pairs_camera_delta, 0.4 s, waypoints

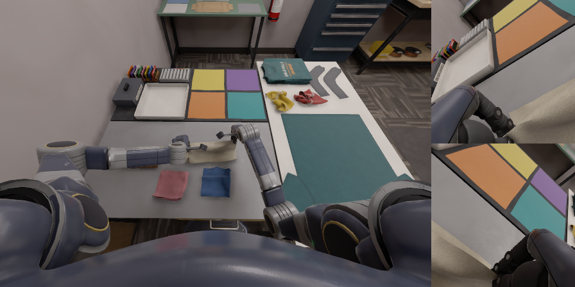R 99 -15 780, 1 56 83, -7 -83 56, 0, tips 15 42 126, 26 49 125, 5 49 126, -10 43 56, -22 41 51. L -150 27 779, -1 44 90, 18 88 -44, 0, tips 16 -38 125, 26 -49 125, 8 -49 126, -10 -43 56, -22 -42 51. Base. Head 0 60. Camera 1530, 0 -50 -87

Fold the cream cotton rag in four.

R: position x=+1 y=+8 z=-26 rotation rx=+2.1 ry=+0.0 rz=+0.1 grip=+1 thumb thumb_x=+3 thumb_y=+28 thumb_z=-11 index index_x=-6 index_y=-12 index_z=-5 middle middle_x=+0 middle_y=-13 middle_z=-7 ring ring_x=+0 ring_y=+0 ring_z=+0 little little_x=+0 little_y=+0 little_z=+0 | L: position x=+2 y=+9 z=-20 rotation rx=+0.5 ry=-1.8 rz=-2.2 thumb thumb_x=+1 thumb_y=-25 thumb_z=-10 index index_x=-6 index_y=+11 index_z=-5 middle middle_x=-3 middle_y=+12 middle_z=-7 ring ring_x=+0 ring_y=+0 ring_z=+0 little little_x=+1 little_y=+1 little_z=+1 | head pan=+0.1 tilt=+0.0
